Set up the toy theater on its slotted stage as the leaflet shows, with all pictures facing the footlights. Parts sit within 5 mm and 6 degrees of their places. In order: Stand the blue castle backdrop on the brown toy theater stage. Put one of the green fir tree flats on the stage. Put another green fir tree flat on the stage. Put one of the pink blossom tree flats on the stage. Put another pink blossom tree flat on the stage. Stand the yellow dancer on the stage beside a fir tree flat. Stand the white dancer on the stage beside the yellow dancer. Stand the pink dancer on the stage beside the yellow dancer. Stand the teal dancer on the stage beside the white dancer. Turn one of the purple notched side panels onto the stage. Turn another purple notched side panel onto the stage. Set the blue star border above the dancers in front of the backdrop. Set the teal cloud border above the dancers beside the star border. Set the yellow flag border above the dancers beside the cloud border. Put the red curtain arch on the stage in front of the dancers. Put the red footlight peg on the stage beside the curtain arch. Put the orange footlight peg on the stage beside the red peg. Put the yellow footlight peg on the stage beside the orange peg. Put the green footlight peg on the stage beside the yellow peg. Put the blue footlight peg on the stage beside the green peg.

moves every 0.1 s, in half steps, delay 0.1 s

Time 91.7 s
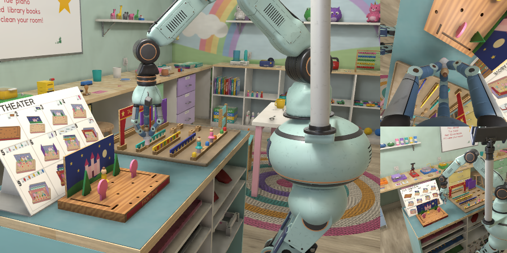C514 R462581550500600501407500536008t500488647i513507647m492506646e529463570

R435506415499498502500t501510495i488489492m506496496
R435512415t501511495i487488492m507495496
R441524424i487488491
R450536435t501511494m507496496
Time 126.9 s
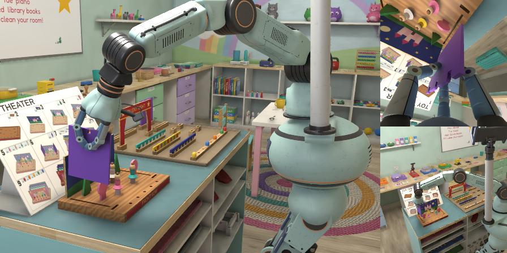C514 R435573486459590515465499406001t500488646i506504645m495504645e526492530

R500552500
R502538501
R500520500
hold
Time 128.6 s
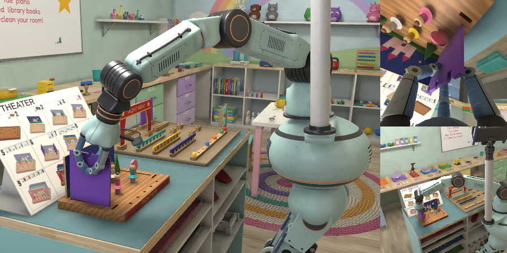C514 R434587487462591516464501407001t500488646i506504645m495504645e523502529

R495504502498500495500
R492504503499500493500
R493504501499500493500
R497508501
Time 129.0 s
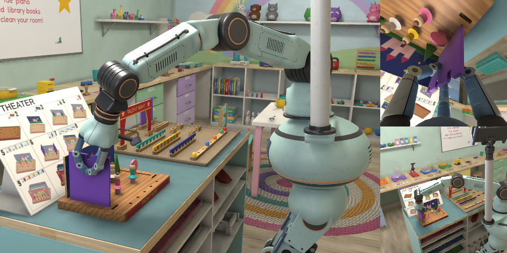C514 R434588487465592515464501407001t500488646i506504645m495504645e521504529

R497510501498500499500
R500512500
R500512500
R500510500
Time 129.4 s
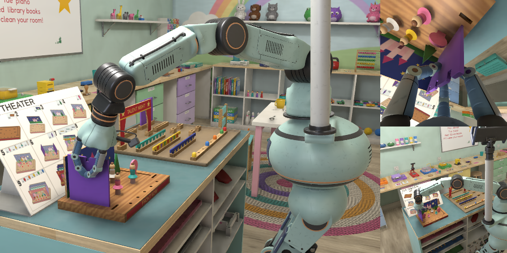C514 R433590488466593514464501407001t500488646i506504645m495504645e520507529

R500506500
hold
hold
Rt500517491i481488486m519488485
Rt500506497i493496496m507496496
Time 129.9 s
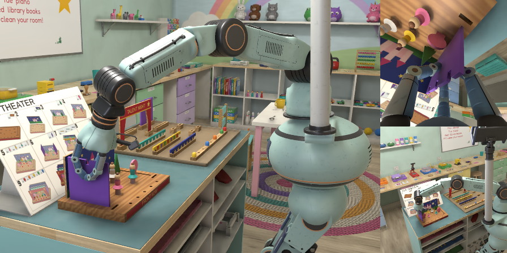C514 R433592488466593514464501407001t500488646i506504645m495504645e520507529

Rt500499500i501500500m499500500
Rt500497500i503502500m497501500
Rt500496500i504502500m496502500
Rt500489499i511506500m488507500
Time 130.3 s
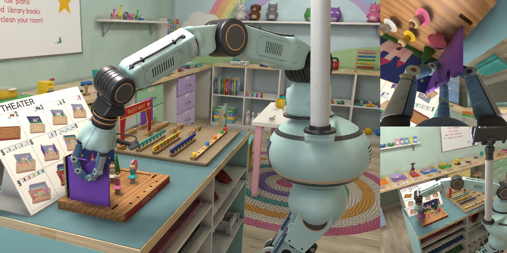C514 R433591488466593514464501407006t500484647i508506645m493505646e520507529

Rt500489500i511506501m487507501
Rt500495500m490505501
Ri505502501
Rt500502500
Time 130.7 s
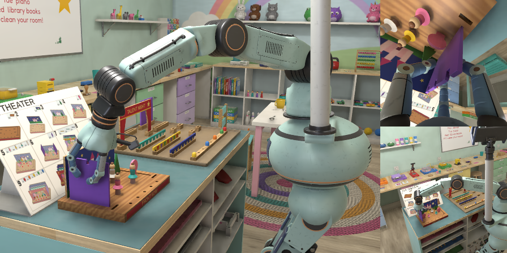C514 R433591488466593514464501407030t500475646i518511646m481512647e520507529

R500498500
R500484500
R500464500
R502442501
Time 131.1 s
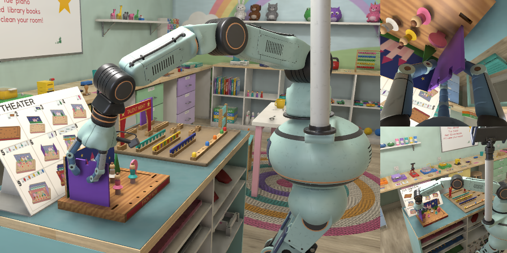C514 R433589488466593514464501407030t500476646i520511646m480512647e520507529

R502426501
R500410504500502500500
R501404513500504500500
R504418545500508500500
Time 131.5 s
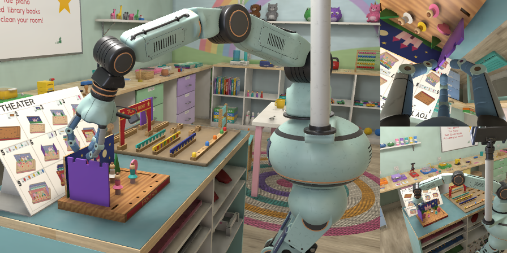C514 R433572488466593514464501407030t500476646i520511646m480512647e522498531

R505442579499512502500
R506466601499516502500
R508488606502516501500
R507498608502518501500
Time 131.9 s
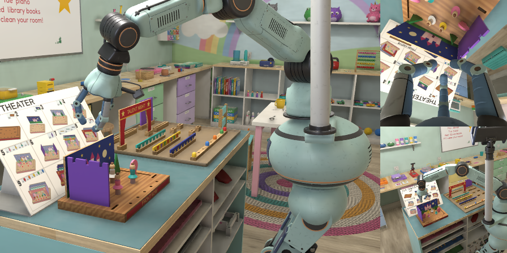C514 R435561506466593517455500411030t500476646i520511646m480512647e525482540

R506502607499520502500
R507502610499520502500
R507504610499522502500
R507504608499522502500
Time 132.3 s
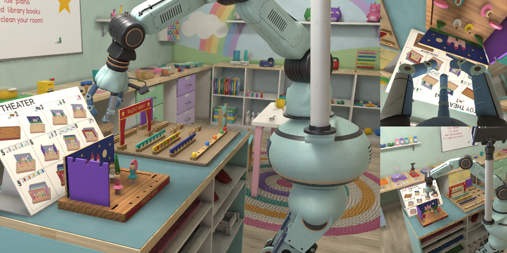C514 R436561530468592521443498418030t500476646i520511646m480512647e527471552

R507504608501522503500
R507502608501524503500
R506502607498526504500
R506502607498526504500
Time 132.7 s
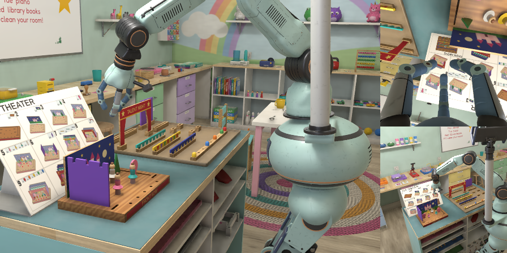C514 R438562554470592526429496430030t500476646i520511646m480512647e529465562

R506504605499526502500
R507504608501526503500
R507504608501526503500
R506502607498526504500
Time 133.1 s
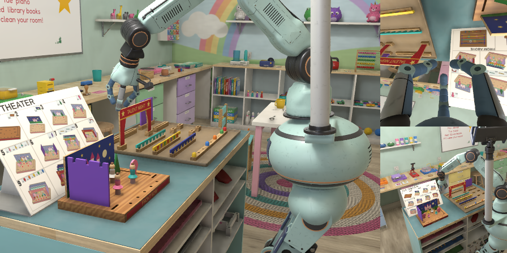C514 R439563578473591531417494445030t500476646i520511646m480512647e530463572

R506502607498526504500
R506504607501528503500
R506504607501528503500
R506502607500528504500
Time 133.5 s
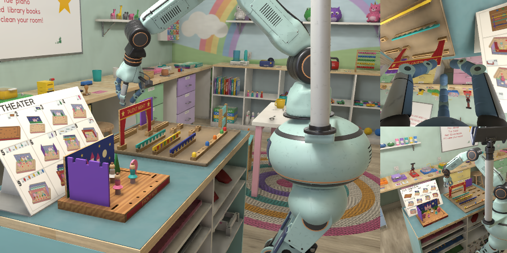C514 R440564602478591535407491463030t500476646i520511646m480512647e529462581

R507502610500526504500
R506502607498526504500
R506504607498526504500
R506504607501526503500
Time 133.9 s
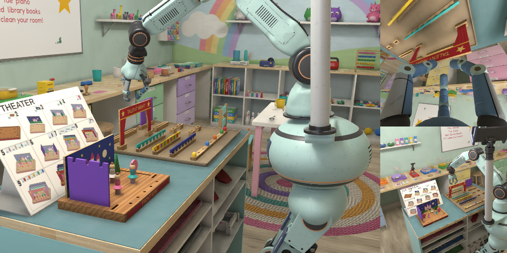C514 R442564626482591537402488483030t500476646i520511646m480512647e528464591

R505502609501524503500
R505502609500524504500
R506502607500524504500
R506504607499522502500
